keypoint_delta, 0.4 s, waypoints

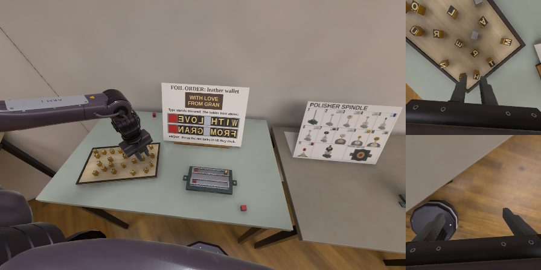R 660 568 -39, 0 100 1, 83 0 -56, 110. L -262 562 367, 0 100 0, 69 0 73, 24. Base. Head 11 49. Camera 654, 0 75 66, 100 0 0

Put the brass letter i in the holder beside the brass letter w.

R500500500500500500500499500 L342506525507499489491499508 B500500500 E499500
